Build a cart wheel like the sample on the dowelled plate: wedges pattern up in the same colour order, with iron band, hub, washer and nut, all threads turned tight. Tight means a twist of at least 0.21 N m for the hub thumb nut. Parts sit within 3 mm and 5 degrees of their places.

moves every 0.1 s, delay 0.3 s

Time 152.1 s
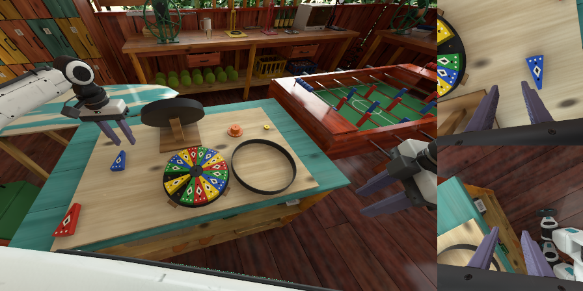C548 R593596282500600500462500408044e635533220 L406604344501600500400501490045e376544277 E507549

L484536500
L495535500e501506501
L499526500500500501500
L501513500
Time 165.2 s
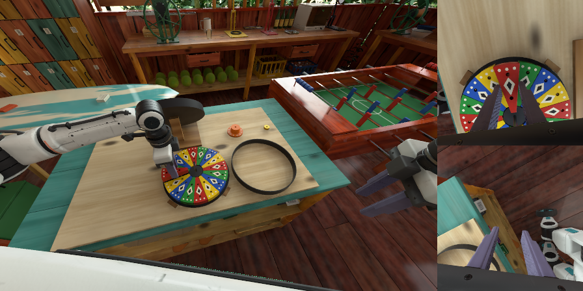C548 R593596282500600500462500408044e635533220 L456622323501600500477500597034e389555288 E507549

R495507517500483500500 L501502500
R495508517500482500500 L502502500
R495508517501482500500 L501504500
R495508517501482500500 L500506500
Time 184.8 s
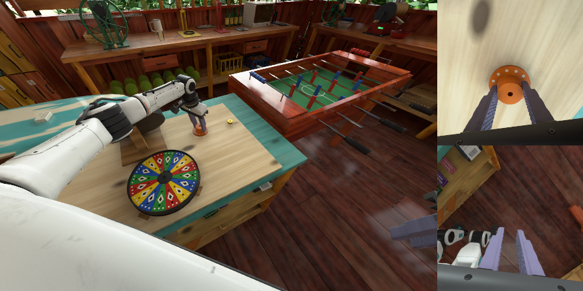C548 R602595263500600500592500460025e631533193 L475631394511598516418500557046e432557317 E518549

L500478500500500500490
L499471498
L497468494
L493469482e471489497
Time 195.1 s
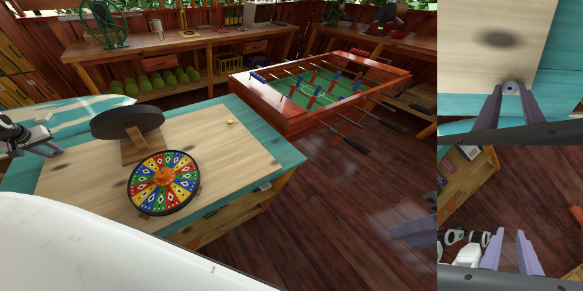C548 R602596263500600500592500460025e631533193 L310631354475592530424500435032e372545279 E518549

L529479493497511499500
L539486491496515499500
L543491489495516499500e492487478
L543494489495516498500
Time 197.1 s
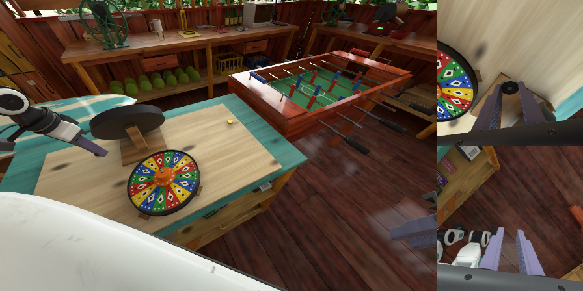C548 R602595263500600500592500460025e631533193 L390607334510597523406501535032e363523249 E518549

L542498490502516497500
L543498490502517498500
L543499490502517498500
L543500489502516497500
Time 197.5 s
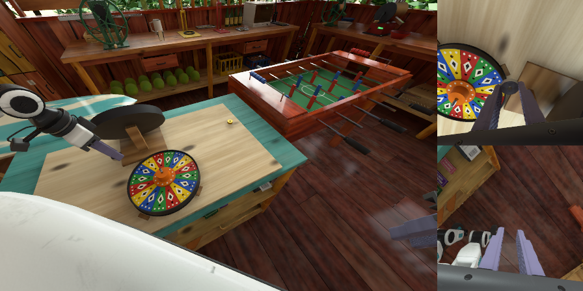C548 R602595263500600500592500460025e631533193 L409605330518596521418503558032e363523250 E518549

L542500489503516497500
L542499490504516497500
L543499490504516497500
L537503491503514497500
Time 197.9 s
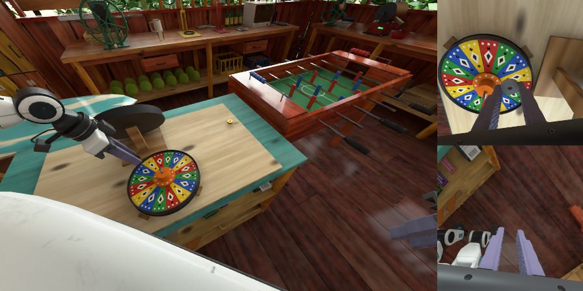C548 R602595263500600500592500460025e631533193 L427605325526595519435503576032e364525255 E518549

L526510494502510498500
L514511496502505498500
L506505498501502499500
hold
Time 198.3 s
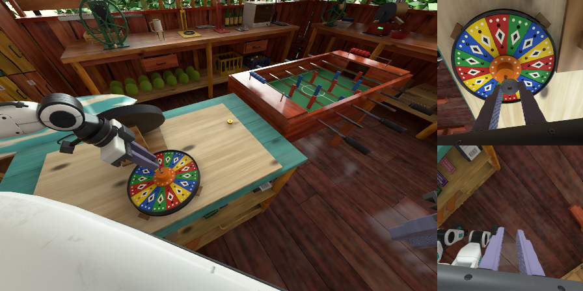C548 R602595263500600500592500460025e631533193 L444606321534593517454501589032e364529262 E518549

hold
hold
hold
L499504500
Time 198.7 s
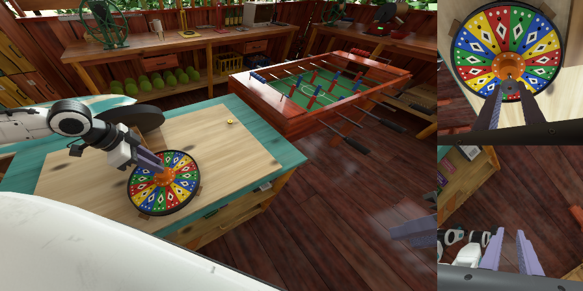C548 R602595263500600500592500460025e631533193 L447608320535592517457500590032e365530264 E518549

L499509500
L499511500
L500511500
L500515500
L500516500
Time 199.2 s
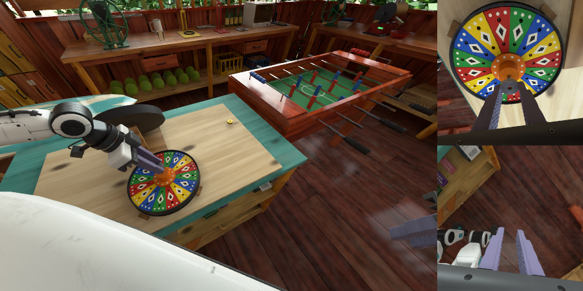C548 R602595263500600500592500460025e631533193 L447610320535592517457500590032e365530264 E518549

L499510500
hold
L500500500
hold
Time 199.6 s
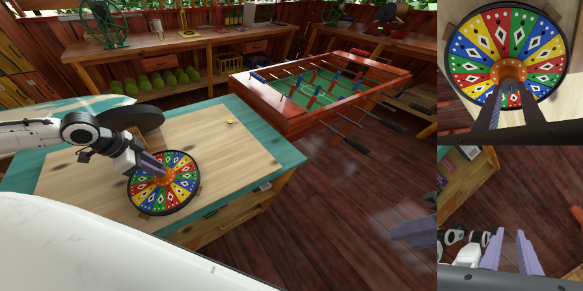C548 R602595263500600500592500460025e631533193 L447616320535592517457500590032e366531266 E518549

L500500500500500500518
hold
hold
hold
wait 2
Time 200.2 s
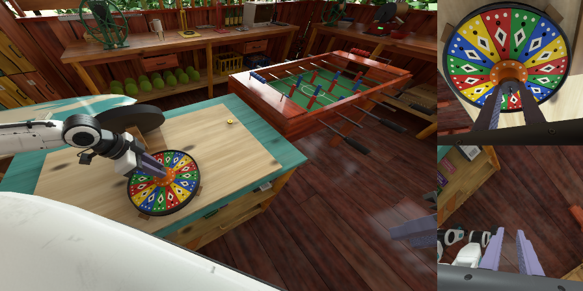C548 R602595263500600500592500460025e631533193 L446617320535592517457500590032e366532266 E518549

L500498500
L500489500
L499479500500500501500
L496474499498500504500
L493473498496500507500
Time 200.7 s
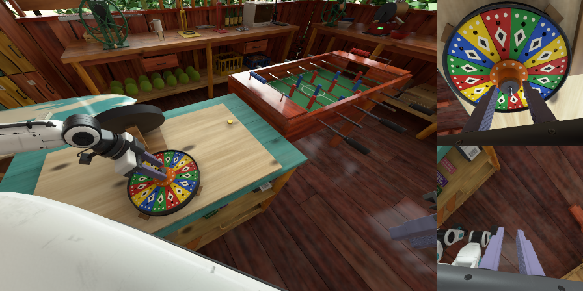C548 R602595263500600500592500460025e631533193 L446617320535592517457500590050e366531266 E518549

L491478498494500510500
L490484498494500512500
L489486498494500512500
L488486498494500512500
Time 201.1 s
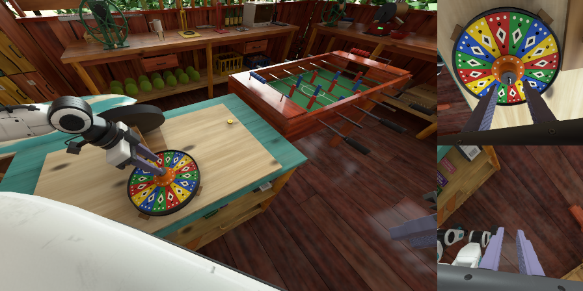C548 R602595263500600500592500460025e631533193 L445606320530594515457500590050e365531265 E518549

L489486498495500512500
L490488498495500511500
L493492498496500508500
L496495499498500505500
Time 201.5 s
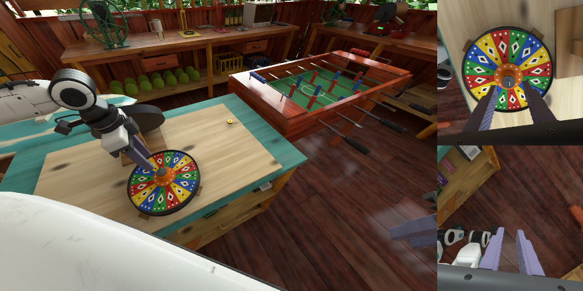C548 R602595263500600500592500460025e631533193 L440599319513599506457500590050e368535274 E518549

L498497500499500502500
L499499500
hold
hold
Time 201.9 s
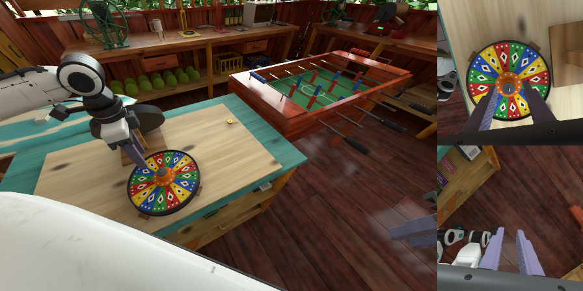C548 R602595263500600500592500460025e631533193 L437595318500600501457500590050e372538281 E518549

hold
B500500504
B500500512
B500500521
R499500501 B500500528
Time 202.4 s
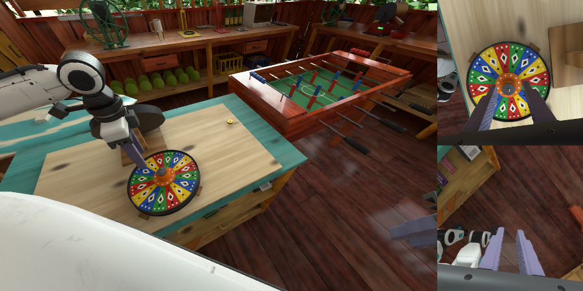C548 R602595263500600500592500460025e631533193 L436595318500600500457500590050e372538281 E518549

B500500536
L499500499 B500500543
B500500550
B500500557
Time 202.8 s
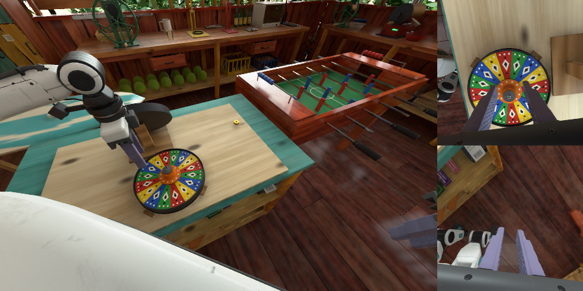C548 R602595263500600500592500460025e631533193 L436595318500600500457500590050e372538281 E518549

B500500563
R500500501 B500500568
B500500572
B500500575
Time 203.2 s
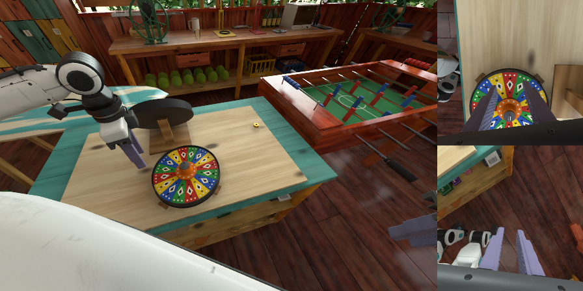C548 R602595263500600500592500460025e631533194 L436595318500600500457500590050e372538281 E518549

B500500578
B500500580
L499500500 B500500581
B500500582
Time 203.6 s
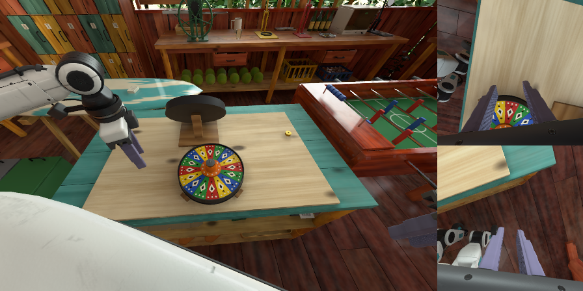C548 R602595263500600500592500460025e631532194 L436595318500600500457500590050e372538280 E518549

B500500581
B500500579
B500500577
B500500574
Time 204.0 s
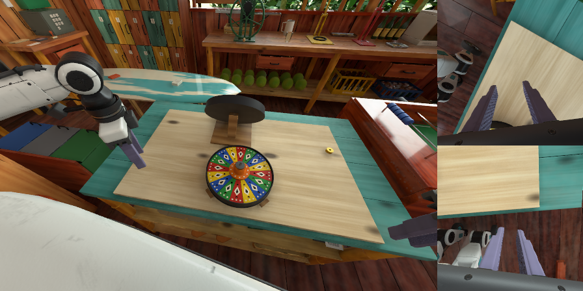C548 R602595263500600500592500460025e631532194 L436595318500600500457500590050e372538280 E518549

B500500570
B500500565
L501500500 B500500560
B500500554
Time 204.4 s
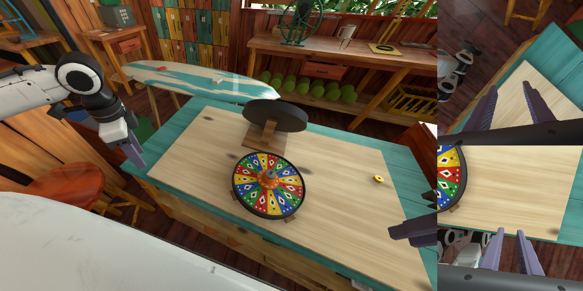C548 R602595263500600500592500460025e631532194 L436595318500600500457500590050e372538280 E518549

B500500547
B500500540
R500500499 B500500533
B500500525
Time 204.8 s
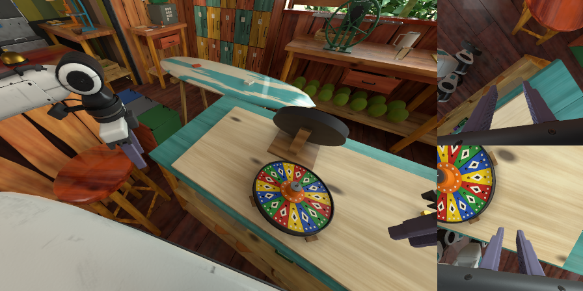C548 R602595263500600500592500460025e631532194 L436595318500600500457500590050e372538280 E518549

L501500500 B500500516
R501500499 B500500508
L501500501
hold
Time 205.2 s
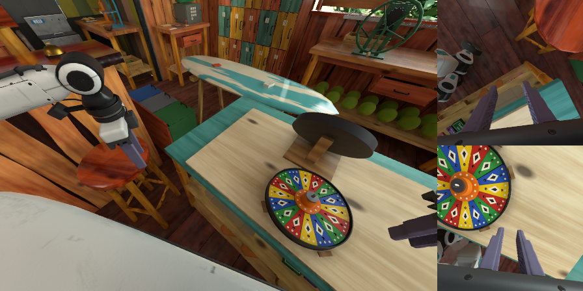C548 R602595263500600500592500460025e631532194 L436595318500600500457500590050e372538280 E518549

hold
hold
E497500
E480500
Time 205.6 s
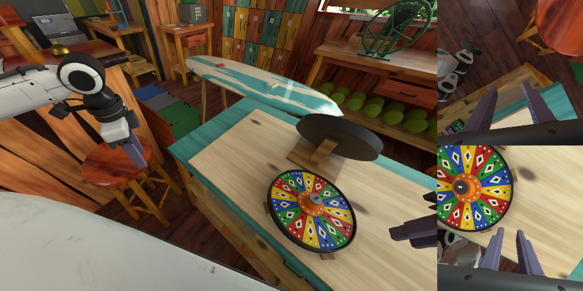C548 R602595263500600500592500460025e631533193 L437595318500600500457500590050e372538281 E518549

E454500
E433500
E432500
E453500
hold
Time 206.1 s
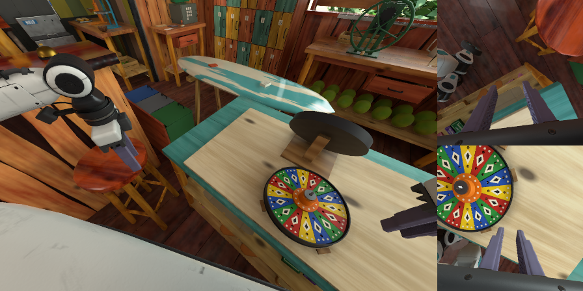C548 R600595270500600500594500467025e633533203 L430595314500600500450500587050e368538272 E514549

hold
hold
hold
hold
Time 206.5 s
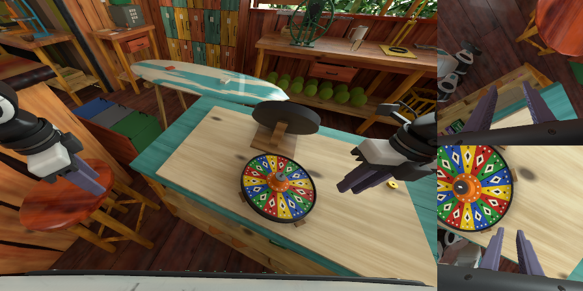C548 R587595293500600500599500490025e635533235 L412595295500600500431500573050e362538240 E501549

hold
R510503503500496500517
R521506506500491500500
R532509508500487500500
R539511510500484500500
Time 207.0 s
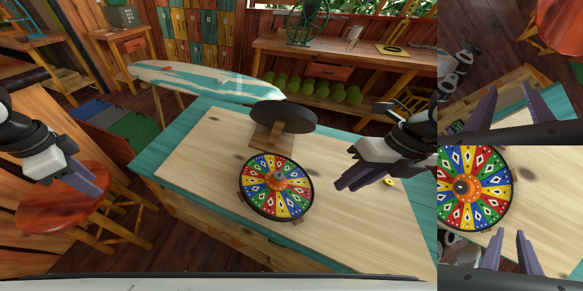C548 R587596294500600500600500492025e635533236 L412595295500600500431500572050e362538239 E500549

R542512512500482500500
R542513512500481499500
R542513512501481499500
R542512511501482500500
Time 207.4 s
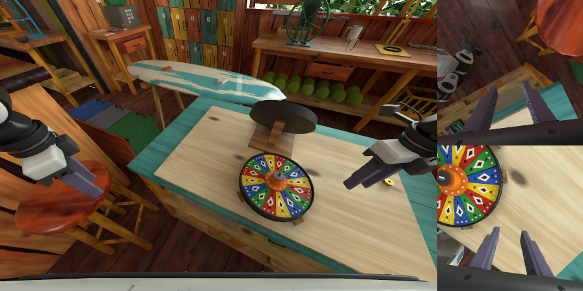C548 R602600298499600500599501513042e636534231 L412595295500600500431500572050e362538239 E500549

R543512511500482500500
R543512512500481499500
R542512512501481499500
R541512512501482499500
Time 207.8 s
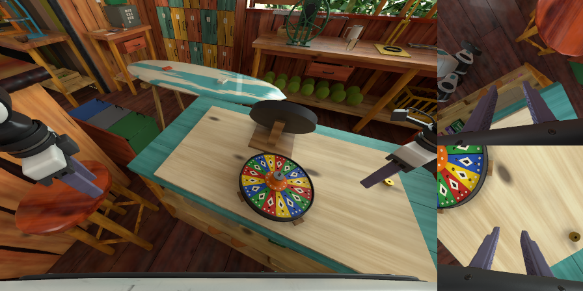C548 R620605303499600500592501539042e636535229 L412595295500600500431500572050e362538239 E500549

R542512512501482499500
R542512512500481499500
R542512512500481499500
R542513512500482499500e496500523
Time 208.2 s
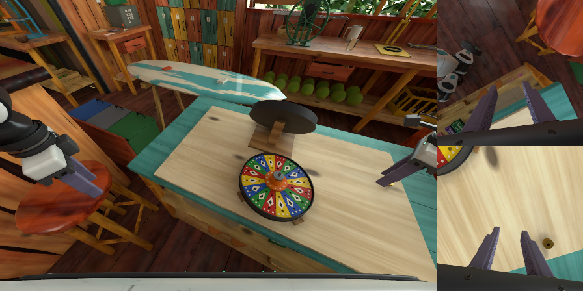C548 R639611308499600500578501563042e636535232 L412595295500600500431500572050e362538239 E500549

R541514512501482499500e494501528
R538516512501483499500e492503530
R526521508500488499500e491508526
R514522506501494499500
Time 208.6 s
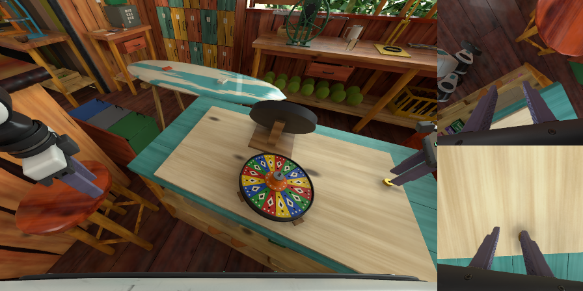C548 R658617312499600500557501582042e634536241 L412596295500600500431500572050e362538239 E500549

R505515502
hold
hold
hold
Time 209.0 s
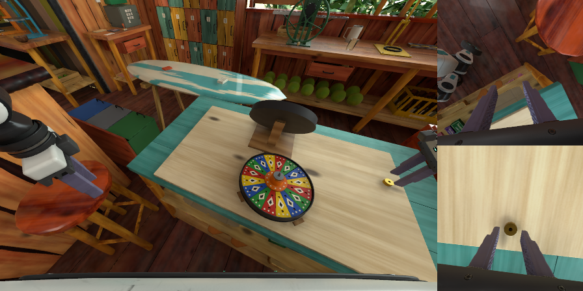C548 R668625315500600500545500590042e631539252 L412595295500600500431500572050e362538239 E500549

R499509501500499500500
R498518501
R498520501
R499516501
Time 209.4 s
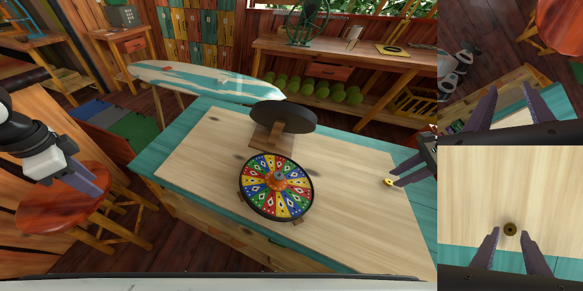C548 R668626315500600501544499590042e631539252 L412595295500600500431500572050e362538239 E500549

R500509500
hold
hold
R500500500499500500460
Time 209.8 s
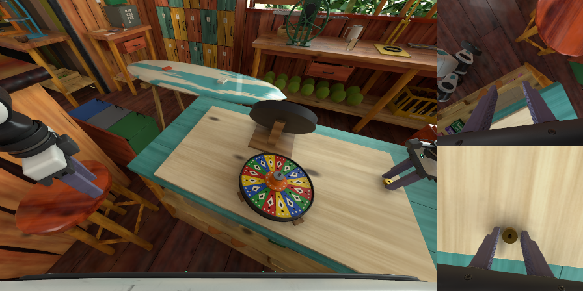C548 R667634316500600500544500590042e629542255 L412595295500600500431500572050e362538239 E500549

R500500500499500500460
R500500500500500500460
hold
R500500500
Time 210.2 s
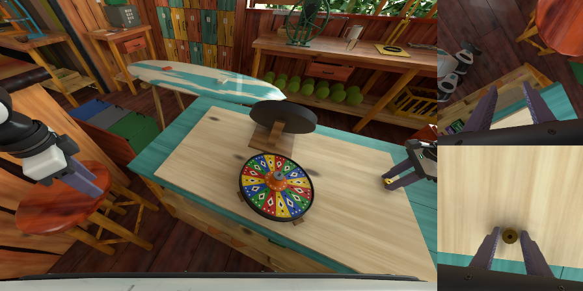C548 R667634316500600500544500590042e629543255 L412595295500600500431500572050e362538239 E500549

R500500500500500500471
R500498500
R500488500
R499476500
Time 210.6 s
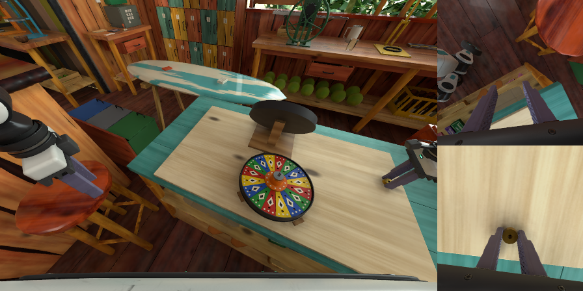C548 R667634316500600500544500590029e629543255 L412595295500600500431500572050e362538239 E500549

R494468500500498500500
R488466500500495500500
R477473500500489500500
R465482499500484501500
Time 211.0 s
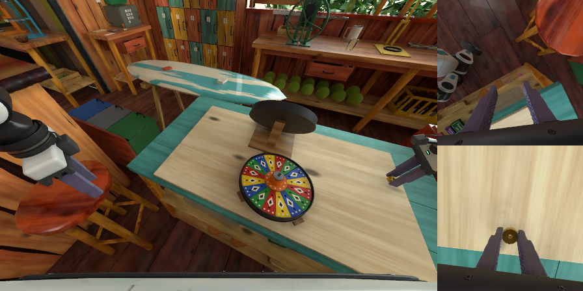C548 R667627316500600500543500590029e630540253 L412595295500600500431500572050e362538239 E500549

R460489499499481501500
R459491499499481501500
R459492500500481501500
R459492499500481500500
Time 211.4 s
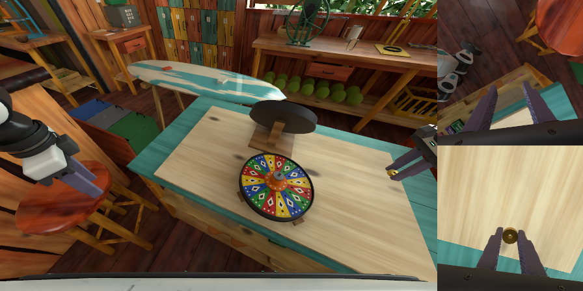C548 R655616316500600500526500597029e633536245 L412595295500600500431500572050e362538239 E500549

R459492499500482500500
R460492500500482501500
R459492500499481501500
R459492500499481501500
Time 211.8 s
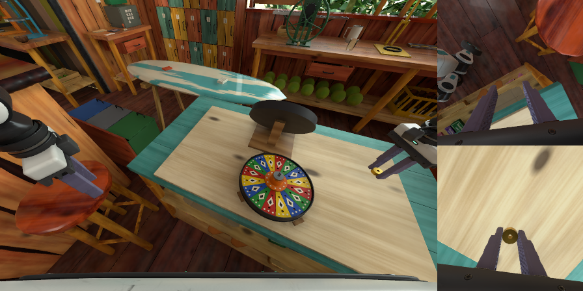C548 R637613315501600500497500600029e634535241 L412595295500600500431500572050e362538239 E500549

R459493500500481501500e498495507 Le499500500
R460494499500481501500
R459493499500481500500
R459495499499482500500
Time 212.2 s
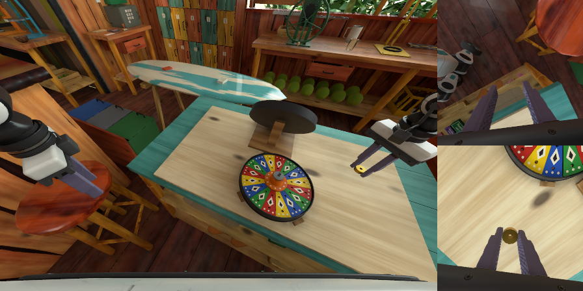C548 R619609315500600500469500595029e634535242 L412595295500600500431500572050e362538239 E500549

R460496500499482501500
R460496500500481501500
R459497499500481500500
R459498500500481500500
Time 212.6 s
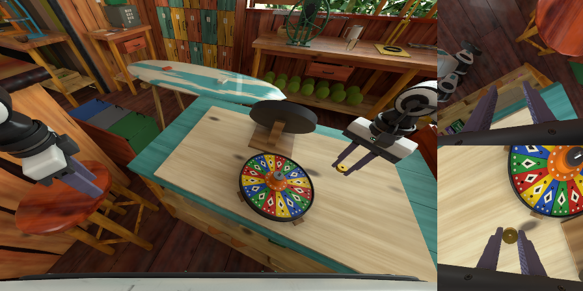C548 R601607315501600500443501582029e633533246 L412595295500600500431500572050e362538239 E500549

R459499500500482501500e489496523
R460500499500482501500e488495523
R460500500500481501500
R459500500500481501500
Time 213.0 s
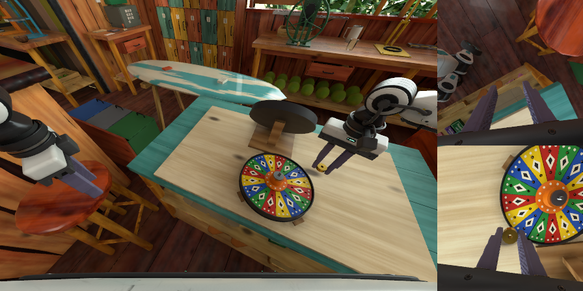C548 R583606315501600500422501562029e630533255 L412595295500600500431500572050e362538239 E500549

R459499500500481500500
R462501499500482500500
R470507499500486501500
R479511500500491501500
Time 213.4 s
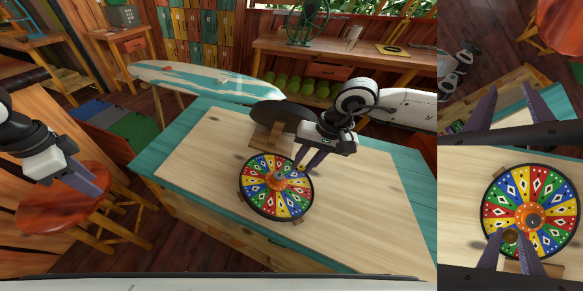C548 R565606315500600500407500538029e624531266 L412595295500600500431500572050e362538239 E500549

R490508500500496500500
R497503500
hold
hold
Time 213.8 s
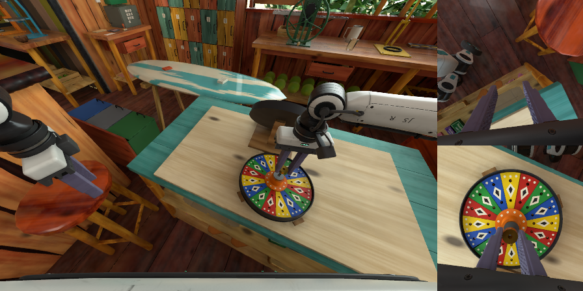C548 R554609315500600499402500520029e617532275 L412595295500600500431500572050e362538239 E500549

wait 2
R500503501
R501506501
R501508500
R501508500
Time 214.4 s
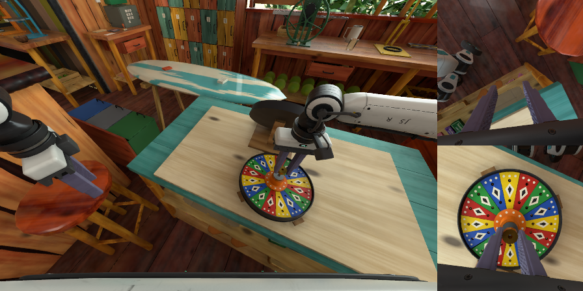C548 R553609315500600500402500519029e617533275 L412595295500600500431500572050e362538239 E500549

R500509500
R500510500
R500506500
hold
